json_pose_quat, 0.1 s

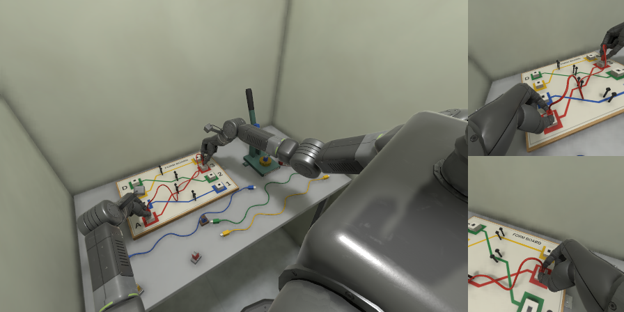R 661 -171 63, -1 46 -89, 98 -17 -10, 2, tips 16 34 124, 16 57 125, 7 45 64, -10 43 57, -22 42 51. L 574 136 62, -6 -44 -90, -99 16 -2, 1, tips 17 -36 125, 16 -59 125, 7 -45 62, -11 -43 56, -22 -42 51. Base. Camera 45 233 674, 56 -53 -63, -68 -73 1
{"right": {"position": [0.661, -0.171, 0.063], "rotation": [0.188, -0.752, -0.615, -0.145], "gripper": 0.002, "thumb": [0.016, 0.034, 0.124], "index": [0.016, 0.057, 0.125], "middle": [0.007, 0.045, 0.064], "ring": [-0.010, 0.043, 0.057], "little": [-0.022, 0.042, 0.051]}, "left": {"position": [0.574, 0.136, 0.062], "rotation": [0.169, 0.630, -0.742, 0.154], "gripper": 0.001, "thumb": [0.017, -0.036, 0.125], "index": [0.016, -0.059, 0.125], "middle": [0.007, -0.045, 0.062], "ring": [-0.011, -0.043, 0.056], "little": [-0.022, -0.042, 0.051]}, "base": [0.000, 0.000, 0.000]}

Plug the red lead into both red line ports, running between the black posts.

{"right": {"position": [0.660, -0.171, 0.061], "rotation": [0.140, -0.762, -0.627, -0.081], "gripper": 0.000, "thumb": [0.016, 0.046, 0.121], "index": [0.018, 0.045, 0.121], "middle": [0.007, 0.045, 0.063], "ring": [-0.011, 0.043, 0.057], "little": [-0.022, 0.042, 0.052]}, "left": {"position": [0.572, 0.138, 0.059], "rotation": [0.111, 0.640, -0.754, 0.099], "thumb": [0.015, -0.049, 0.121], "index": [0.018, -0.046, 0.121], "ring": [-0.010, -0.043, 0.056]}}
